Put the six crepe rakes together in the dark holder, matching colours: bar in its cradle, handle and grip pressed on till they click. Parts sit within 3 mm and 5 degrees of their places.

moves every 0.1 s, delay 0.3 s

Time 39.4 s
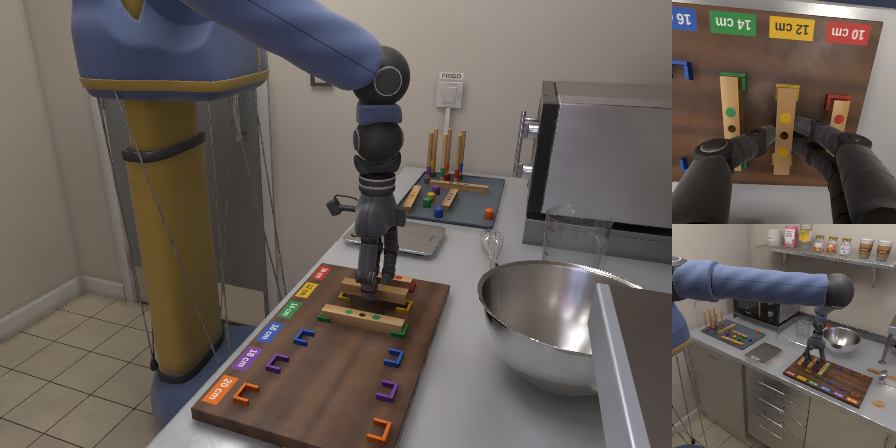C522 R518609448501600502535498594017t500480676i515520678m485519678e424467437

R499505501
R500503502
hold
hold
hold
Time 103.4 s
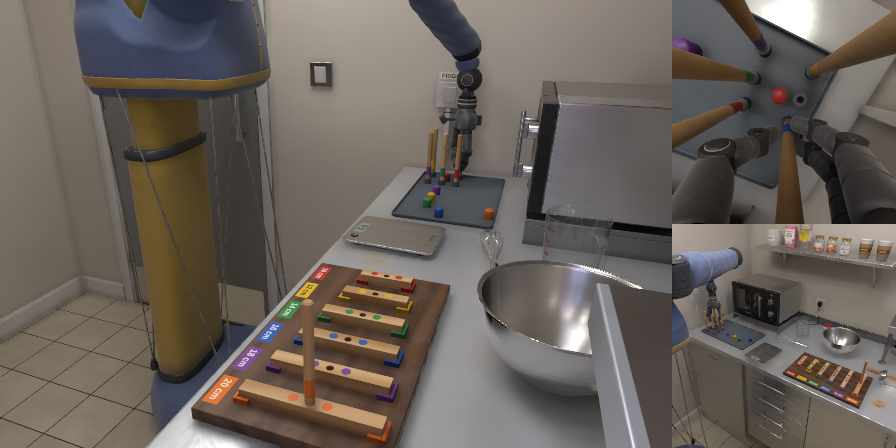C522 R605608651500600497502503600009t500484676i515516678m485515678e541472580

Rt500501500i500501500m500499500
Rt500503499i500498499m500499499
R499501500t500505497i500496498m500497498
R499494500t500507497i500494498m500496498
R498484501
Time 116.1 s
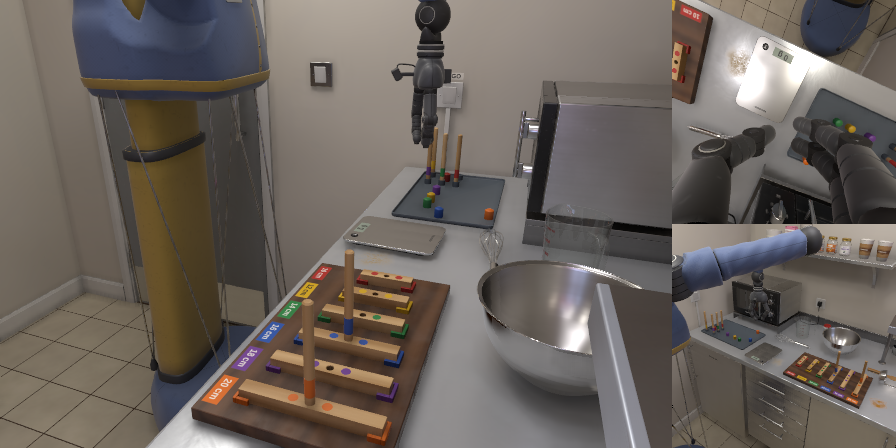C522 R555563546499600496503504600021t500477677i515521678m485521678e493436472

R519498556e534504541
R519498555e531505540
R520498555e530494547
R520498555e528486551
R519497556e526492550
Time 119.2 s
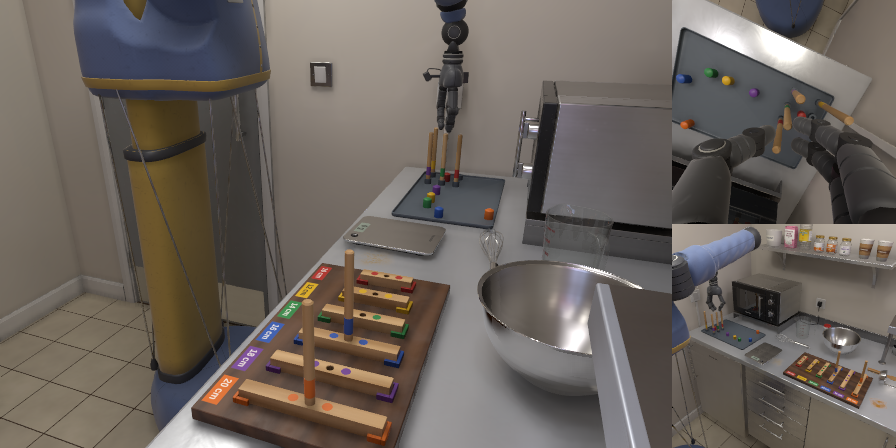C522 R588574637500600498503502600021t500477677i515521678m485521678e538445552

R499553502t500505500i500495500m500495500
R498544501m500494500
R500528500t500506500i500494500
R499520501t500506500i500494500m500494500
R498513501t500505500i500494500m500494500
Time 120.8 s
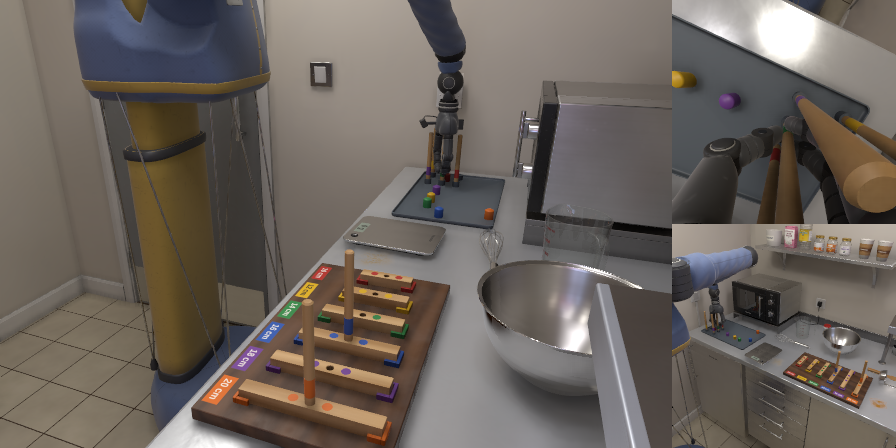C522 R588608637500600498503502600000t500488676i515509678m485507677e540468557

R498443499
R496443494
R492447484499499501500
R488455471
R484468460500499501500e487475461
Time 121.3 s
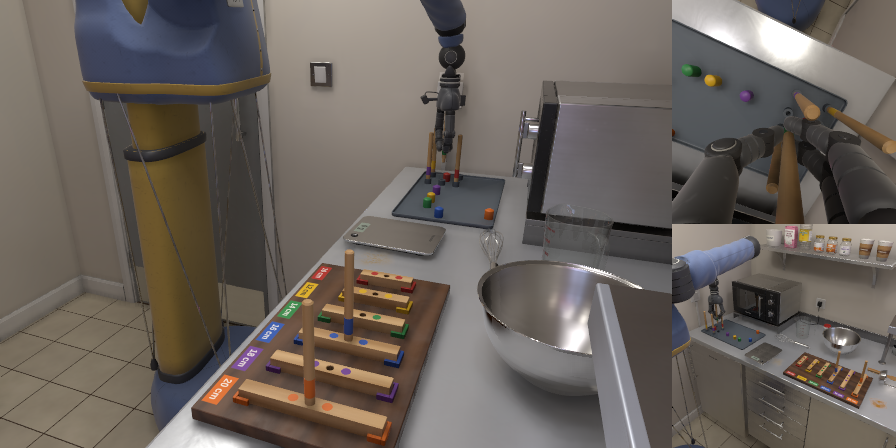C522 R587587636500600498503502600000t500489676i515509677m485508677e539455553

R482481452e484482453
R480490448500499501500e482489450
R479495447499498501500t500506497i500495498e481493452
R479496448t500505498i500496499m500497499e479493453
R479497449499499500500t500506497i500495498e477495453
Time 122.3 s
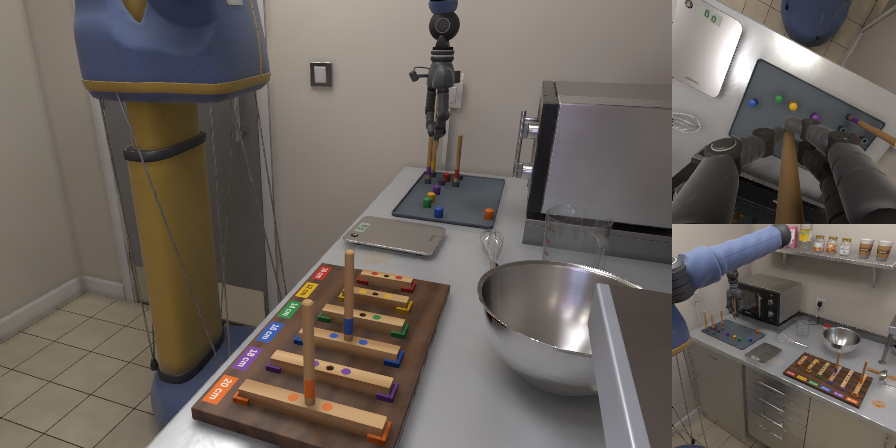C522 R570569589501600498498502600000t500489676i515509678m485508677e521436509

R479503449500499500500e467501459
R480504448e466502461
R480504448499499500500e466503464
R479505449499498501500e465504465
R479505449e463505465
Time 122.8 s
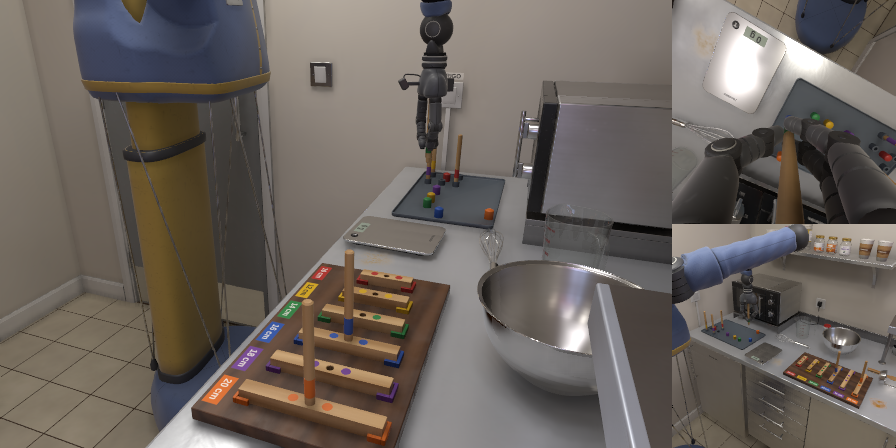C522 R560571560501600498496503600000t500489676i515509678m485508677e505435486

R480504448500499500500e461504467
R479504448500499500500
R479505449499499500500
R479505449499499500500e457516469
R480505449499499500500e455523469
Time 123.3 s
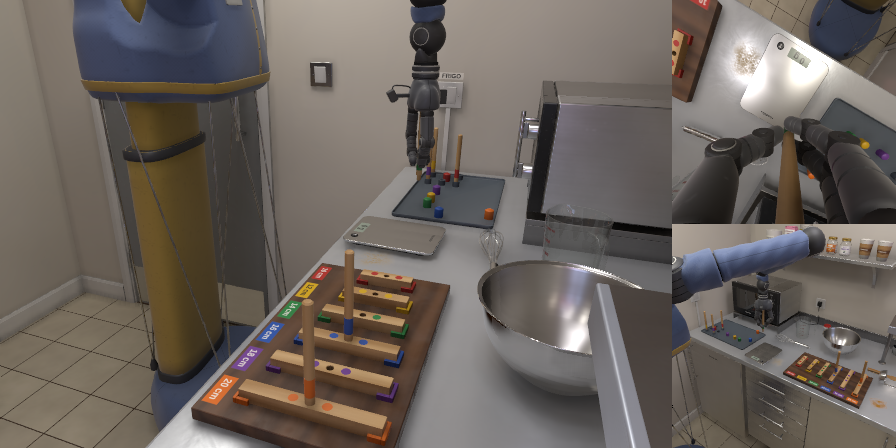C522 R550574532500600498494502600000t500489676i515509678m485508677e486436467

R479505448499498500500e454519472
R479504448e456511477
R479504448
R480504449499499500500e454520479
R480505449
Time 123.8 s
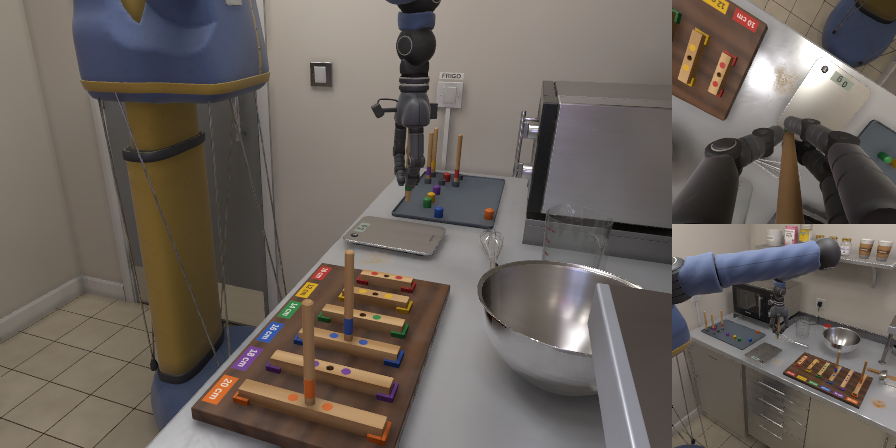C522 R539577504500600497491503600000t500489676i515509678m485508677e462443451

R479505448499499500500
R480504448499499500500
R480504448499498500500e463507490
R480504448e466506492
R480504448499499500500e467506493
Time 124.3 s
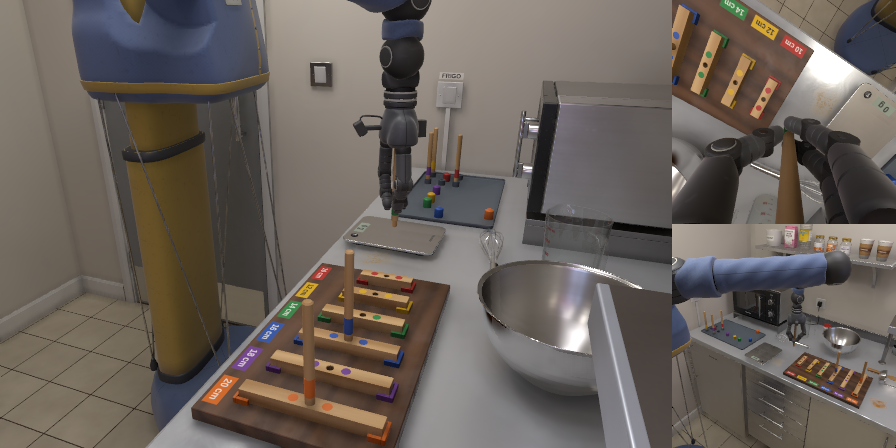C522 R528581473500600497489503599000t500489676i515509678m485508677e435451440

R479505449499499500500e472508495
R479505449e474506496
R480506450499499500500e474512496
R484513458e482517497
R486522467499499500500e491517498
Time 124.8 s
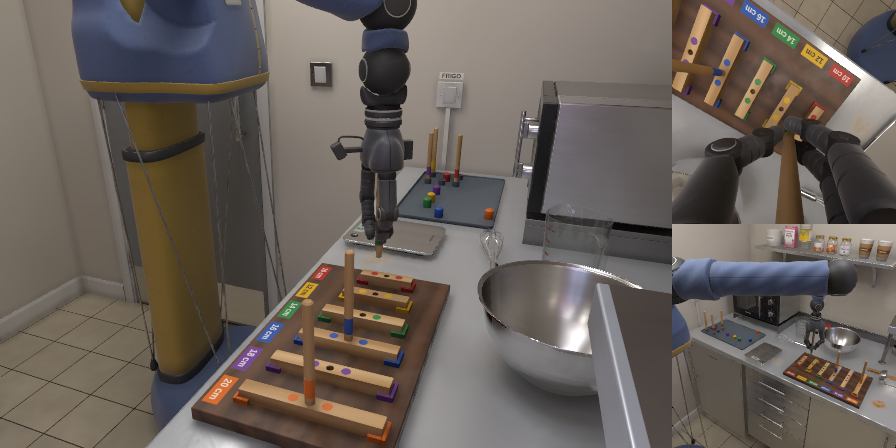C522 R518584445500600497486503599000t500489676i515509678m485508677e418454436

R491525479e498516499
R496521491t500506497i500495498m500496498e501515499
R499513500e501513499
Rt500505498i500496498m500497499
R499499502
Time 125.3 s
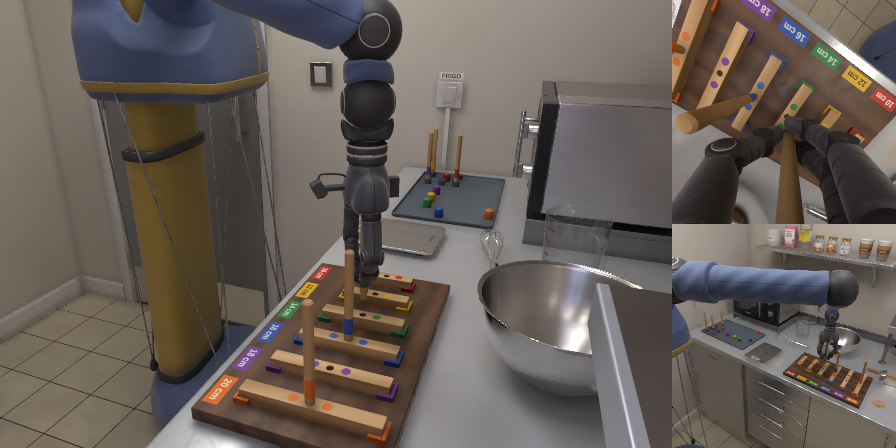C522 R512595429500600497485503599000t500489676i515509678m485508677e413462435

hold
hold
hold
hold
R500498502
hold
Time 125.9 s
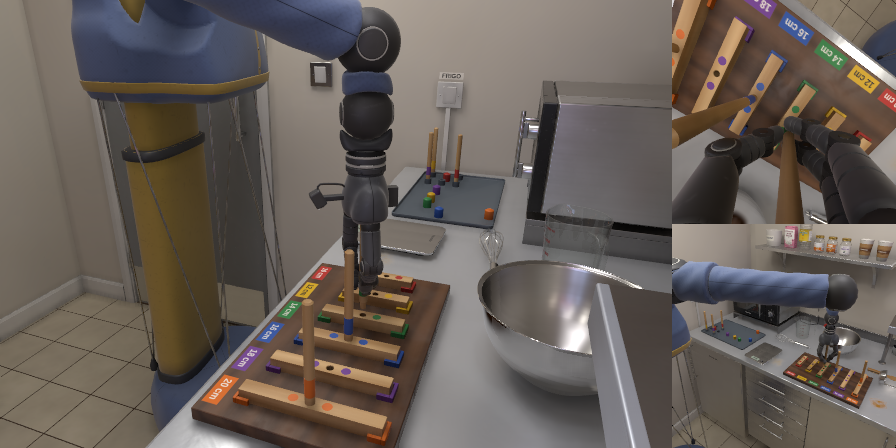C522 R512596429501600497485504599000t500489676i515509678m485508677e413464435

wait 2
R499500502
R499503501
R499505501
R499505501
R499506502
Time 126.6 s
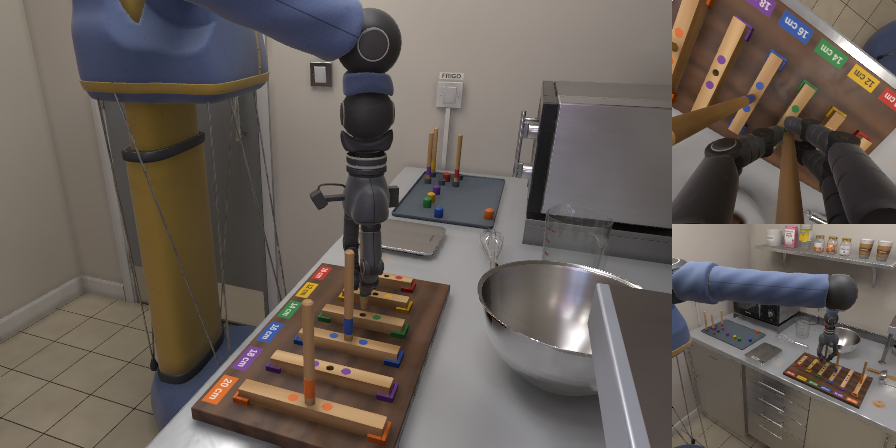C522 R513597430501600497485504599000t500489676i515509678m485508677e413464435

R499506502
R499503501
hold
hold
hold
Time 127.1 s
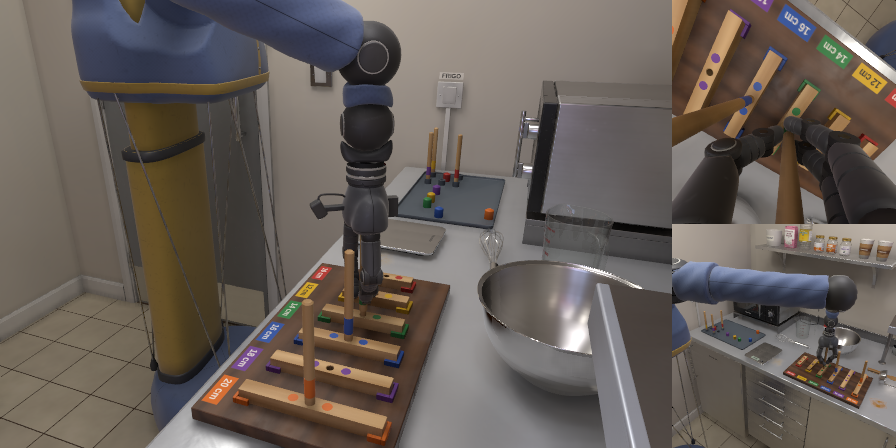C522 R512601429500600497485504599000t500489676i515509678m485508677e414465435

hold
R500503502
R500507502
R499510501t500500499i500501500m500502500
R499510501t500492499i500509500m500510500
R498512502t500487501i500514501m500515501
R499514502t500487501i500515501m500516501
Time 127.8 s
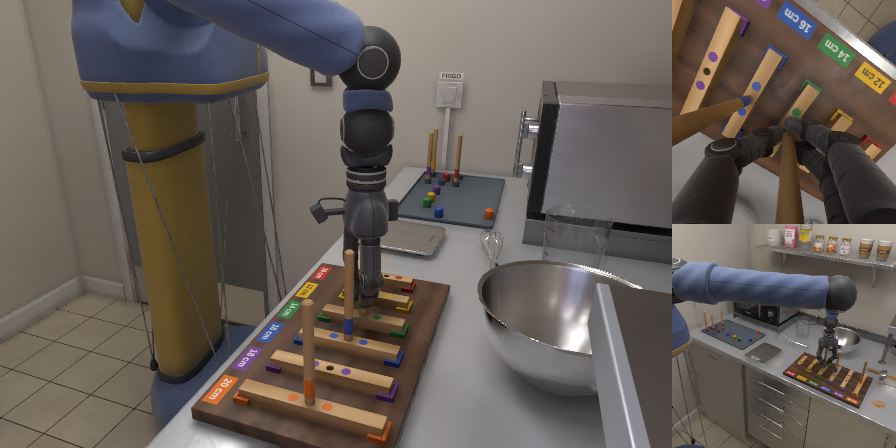C522 R513602429501600496485504599000t500489676i515509678m485508677e415466435

R498514500i500513501m500510501
R497514500i500505500m500504500
Rt500499500i500501500
Ri500498500
R496512500
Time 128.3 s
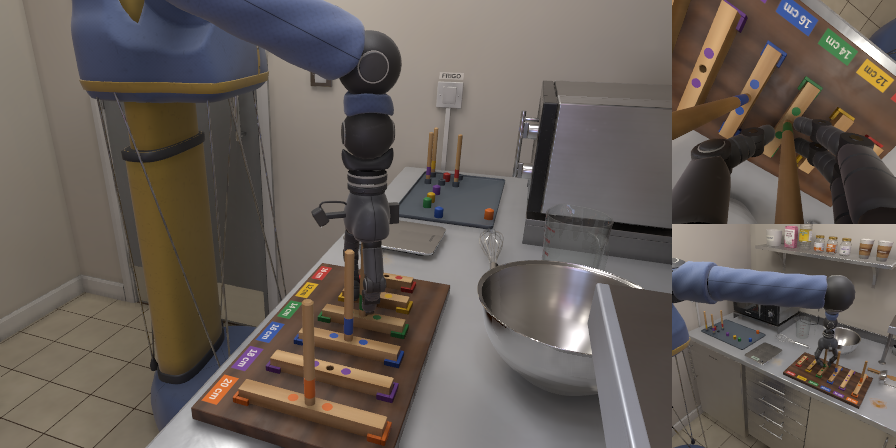C522 R513603430501600497485503599025t500476677i515523678m485523678e416466435

R496501501
R497488501
R498475501
R498463503
R498452504e492484500
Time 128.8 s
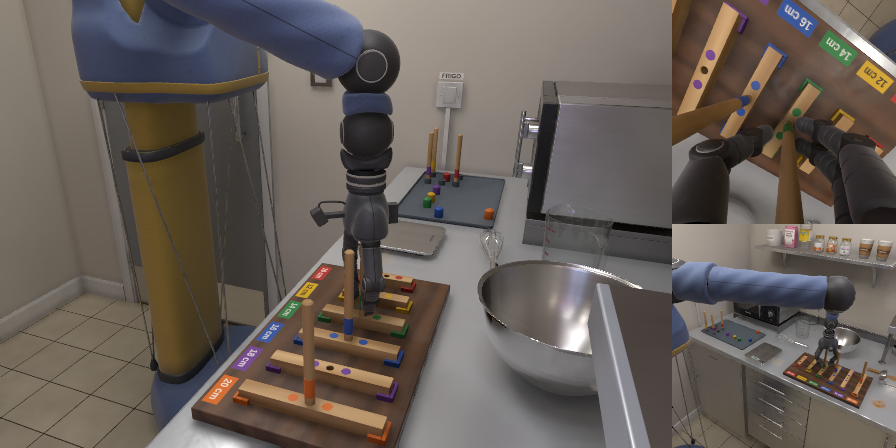C522 R513602429501600497485503599026t500475677i515524678m485524678e415466435

R499444504
R501441504
R502446508t500503500i500498500m500497500
R509456521t500504499m500498500
R516468536t500502500i500498500m500498500e519488502
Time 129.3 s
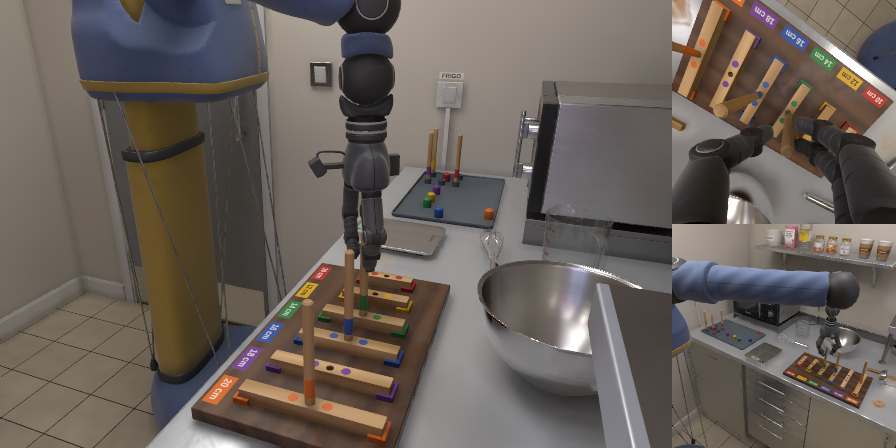C522 R512581430501600496485504599026t500475677i515523678m485524678e409460435

R521482548t500503499i500498499m500498499e528487503
R523492553t500500501i500499500m500499500
R522497554t500499500e533491504
R521499553t500499500e536486506
R521499553e536486507
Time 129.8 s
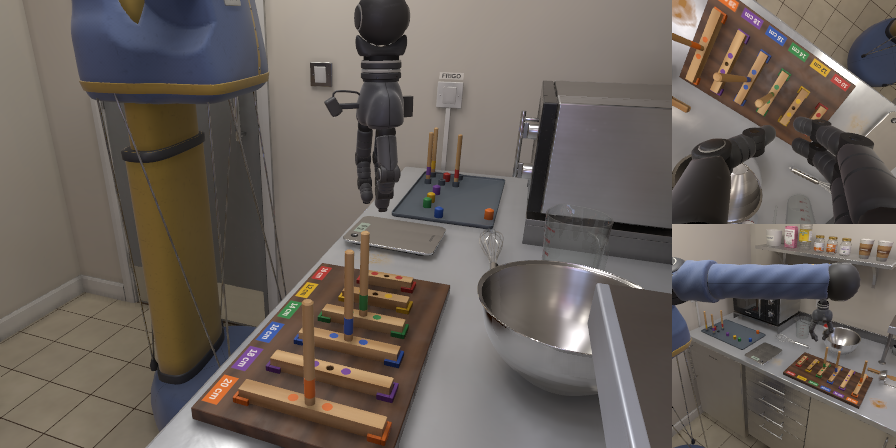C522 R520564445501600496485504599020t500478676i515521678m485521678e413454436

R521499553e537493508
R522497553e538495509
R522498553501499500500e539497510
R522499553e540497512
R522498553501500500500e540498513
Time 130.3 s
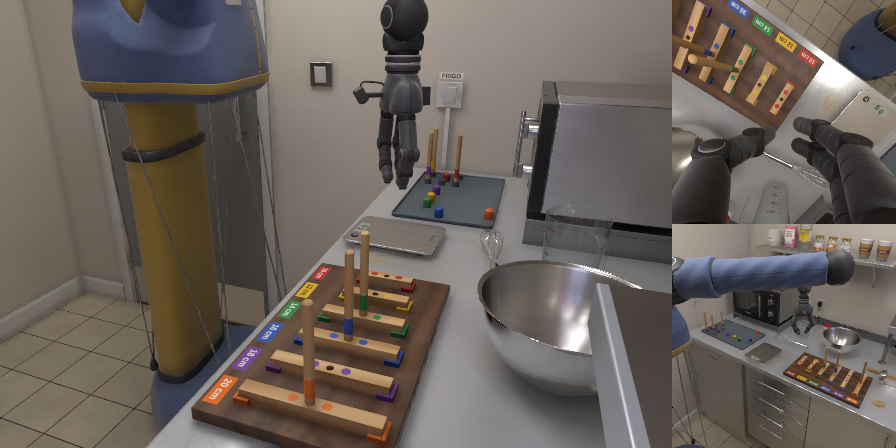C522 R531564473501600496485504599021t500478676i515521678m485521678e431448439

R522497554e542488517
R522498553e544482521
R521498553e543486522
R521497553e542495522
R521497553e540498522
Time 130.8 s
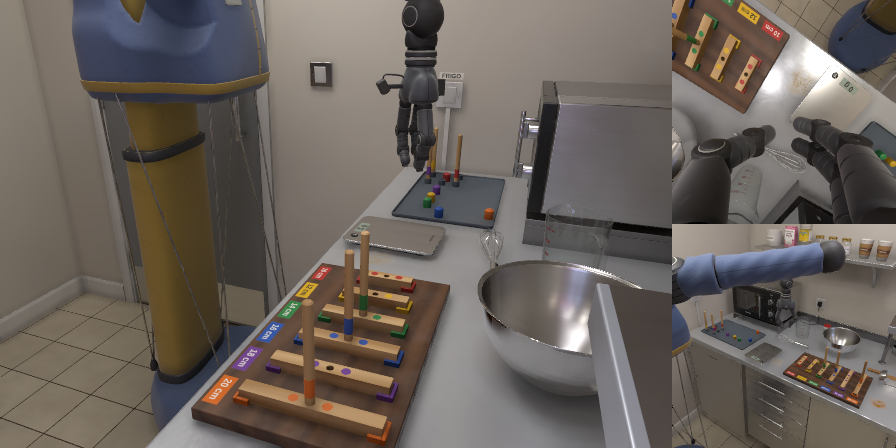C522 R542564500500600496485504599021t500478676i515521678m485521678e454444447

R522498552e540499524
R522498553e540500526
R522498554501500500500e540502528
R521498553e539502530
R522497553e537503530
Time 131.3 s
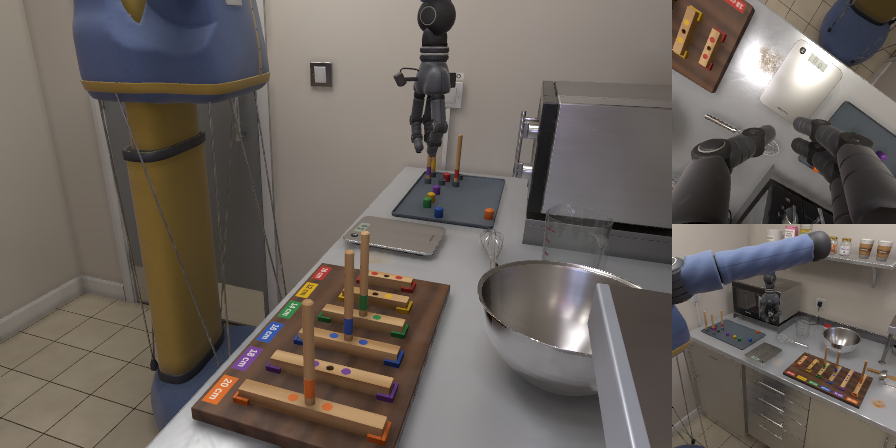C522 R555564530500600496485504599021t500477676i515521678m485521678e482438464

R522497553e537503533
R521498553e536503535
R521498553e534503536
R521498553e533494541
R522498553e532486546
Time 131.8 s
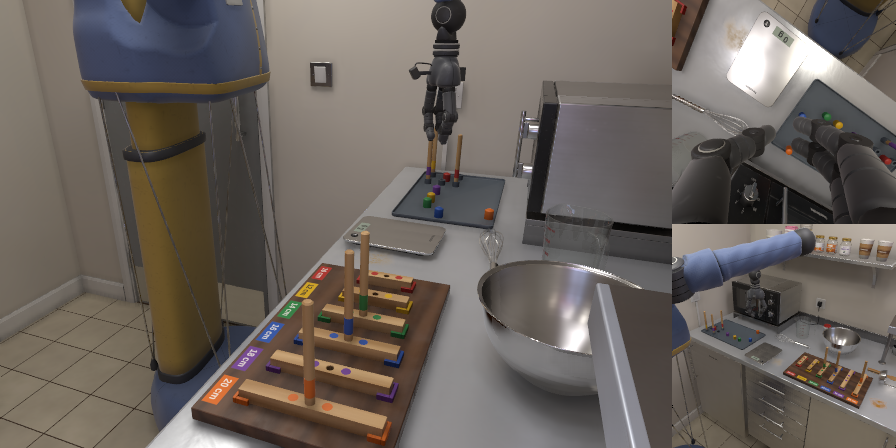C522 R566563555500600497485503599021t500478676i515521678m485521678e499438478

R522497553e531490547
R521498553e528500543
R521498552e526506541
R521498552e524506542
R522498552e523507544
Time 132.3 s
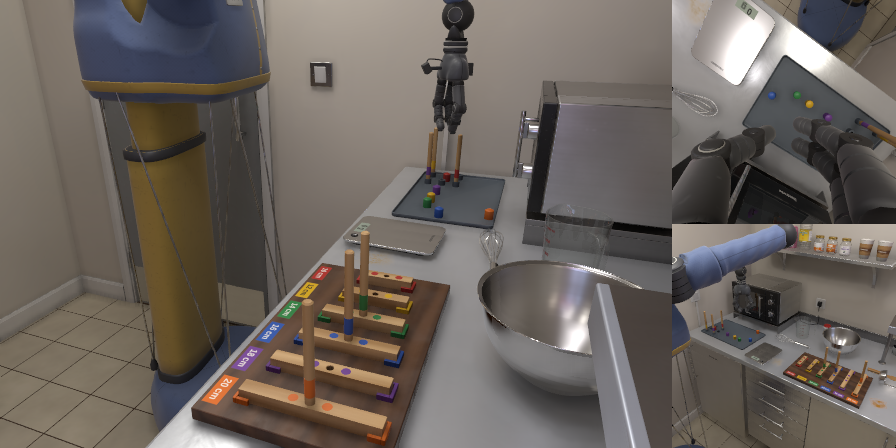C522 R577563582500600497485503599021t500477676i515521678m485521678e517434502

R521498553e522507547
R521498553e520507548
R522498554e518507549
R521501552e516509548
R518512545
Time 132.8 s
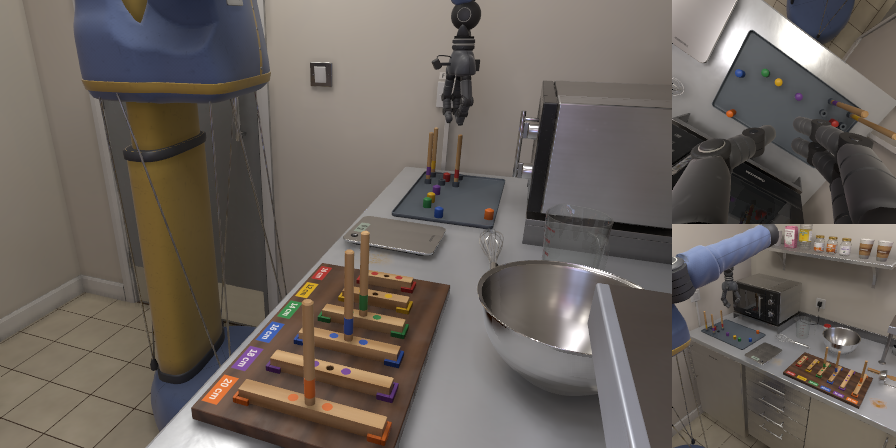C522 R588562609500600497485503599021t500477676i515521678m485521678e529436526

R514524536
R508526521
R503520508
R499511500
R498503500501500499500
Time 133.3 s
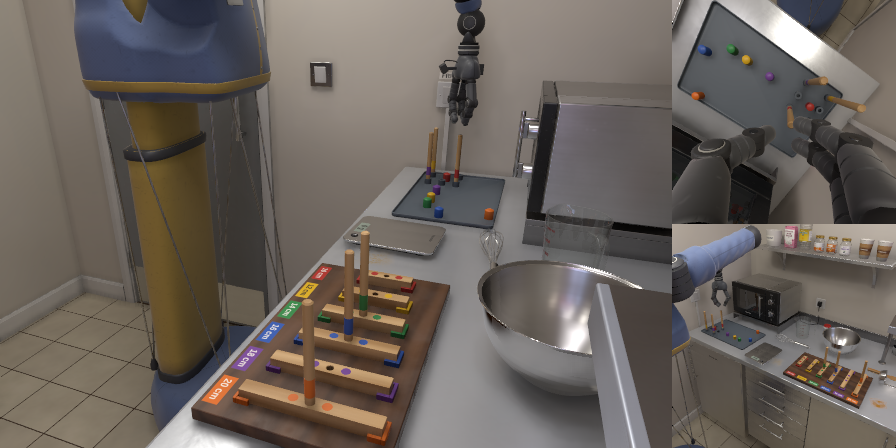C522 R598569632499600497485503599021t500478676i515521678m485521678e538442551

hold
hold
hold
hold
R499500500
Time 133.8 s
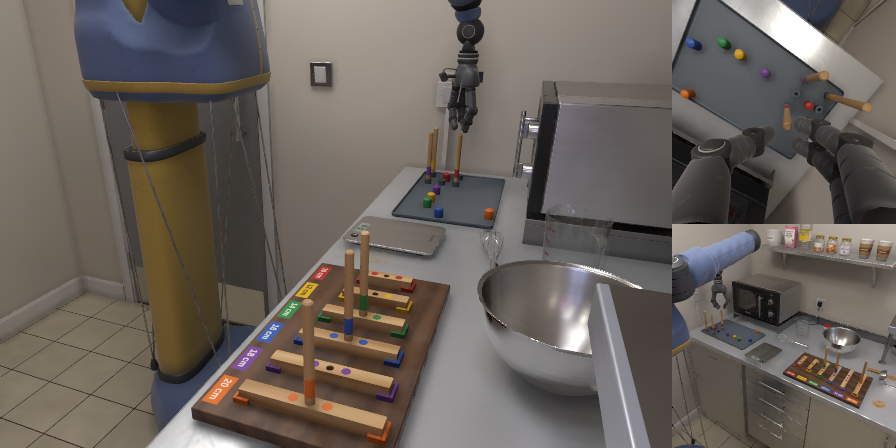C522 R598573633500600498485502599021t500478676i515521678m485521678e539447553

hold
hold
hold
R499507501
R499518501
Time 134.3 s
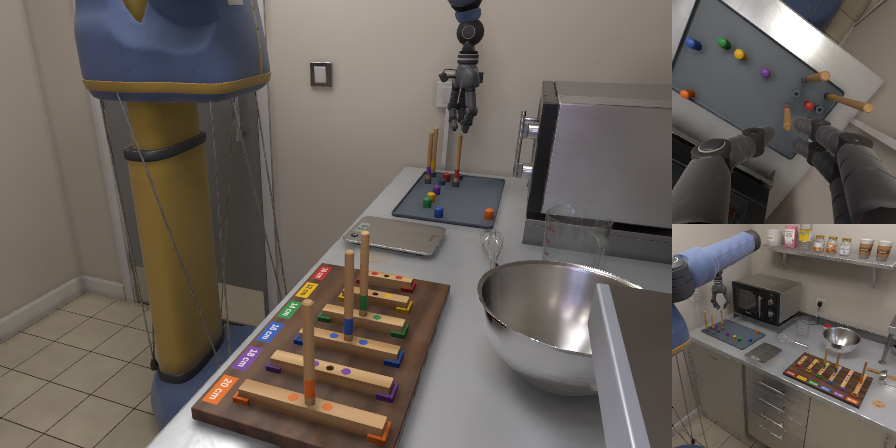C522 R598574633500600498485502599021t500478676i515521678m485521678e539447552

R499534501e504523508
R500546501e504529509
R499554502
R499553502t500504500i500496500m500496500
R498542501t500505500i500495500
R498531500i500495500m500495500
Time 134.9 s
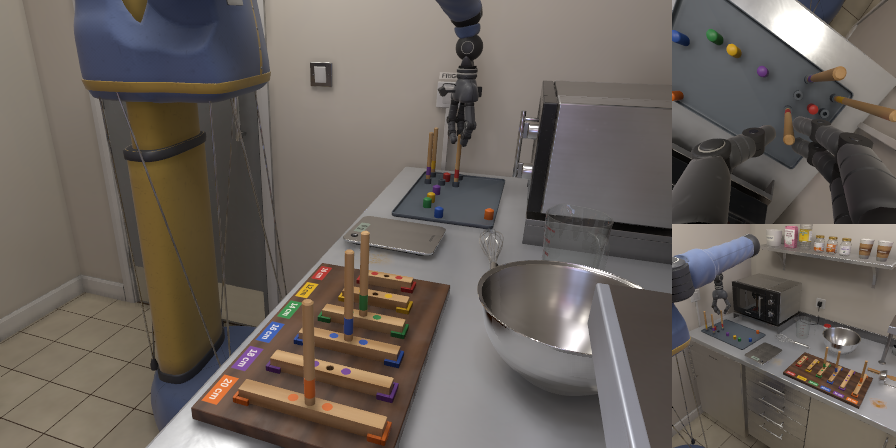C522 R598587633500600498485502599021t500478676i515521678m485521678e540455554

R499520501t500505500i500495500m500495500
R499512501t500505500i500495500m500495500
R499505501i500495500m500495500
Rt500505500i500498500m500495500
Rt500505500i500500499m500495500
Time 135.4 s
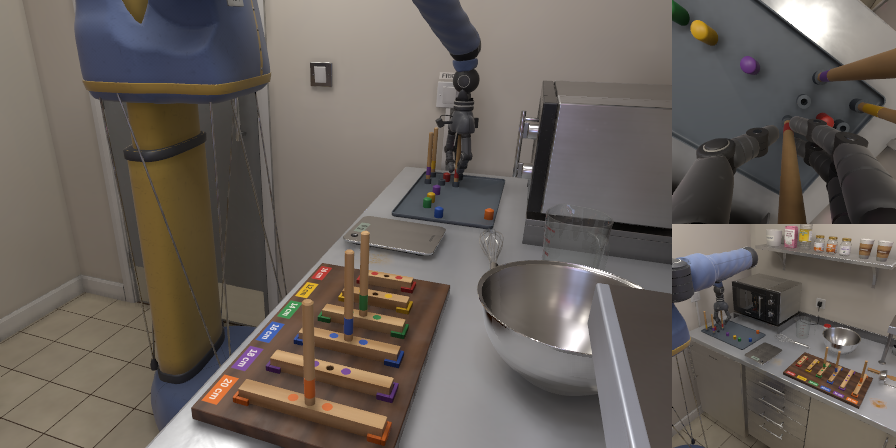C522 R598608633500600498485502599010t500483676i515516678m485516678e541470557

Rm500495500
Rt500501499i500497499m500499499
Rt500503498i500494499m500498498
R498501502t500506497i500492498m500496498
R498494502m500496498
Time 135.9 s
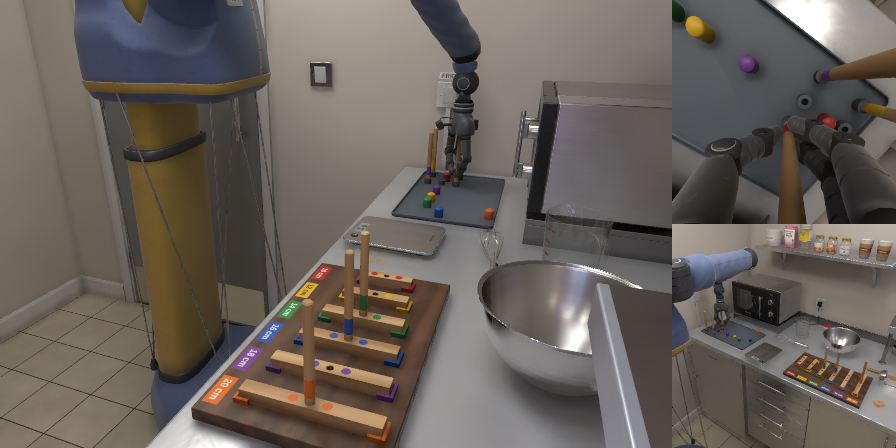C522 R598608633500600498485502599001t500489677i515514678m485510678e540470557

R498484501t500507497i500493497m500496498
R499466501
R498453498i500494498e499466493
R492452485m500497499
R486462471
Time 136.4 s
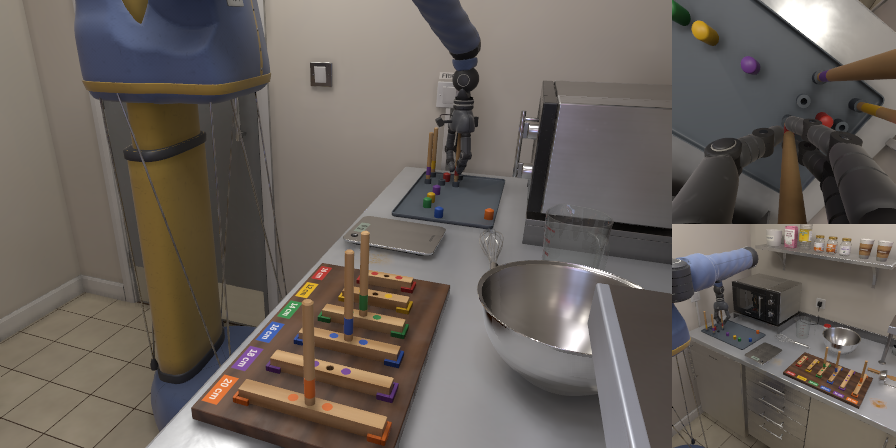C522 R598602633501600498485502599000t500490676i515511678m485507676e540466556

R480480458
R478491451
R476499448e485493454
R476499449
R476498450
